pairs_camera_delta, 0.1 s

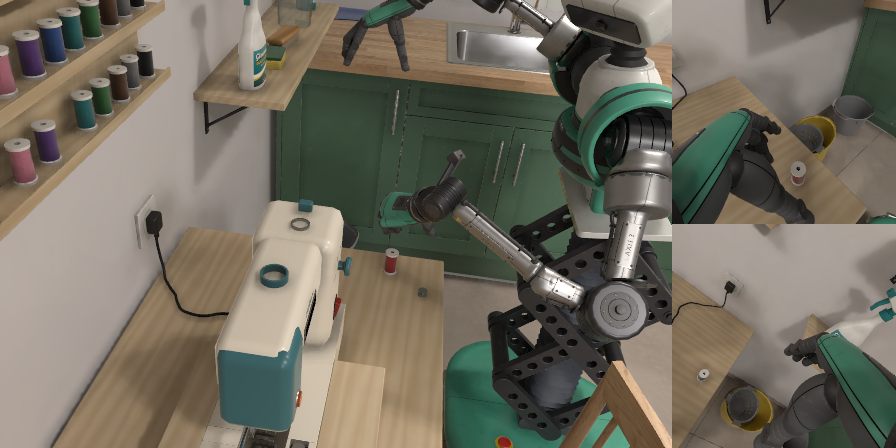R 81 -326 1287, -6 83 55, -99 -13 9, 96, tips 15 -12 123, 21 106 124, 4 106 125, -13 107 122, -28 104 102. L 144 -1 1330, 20 45 87, 88 31 -36, 71, tips 15 12 123, 15 -104 124, 6 -44 75, -10 -40 66, -21 -39 60. Camera 1644, 6 -83 -55

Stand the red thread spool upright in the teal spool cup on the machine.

R: position x=-1 y=+1 z=+1 | L: position x=-8 y=+13 z=+11 grip=-17 thumb thumb_x=+0 thumb_y=-12 thumb_z=+1 index index_x=+0 index_y=+15 index_z=+1 middle middle_x=+0 middle_y=+0 middle_z=+1 ring ring_x=+0 ring_y=+0 ring_z=+1 little little_x=+0 little_y=+0 little_z=+0
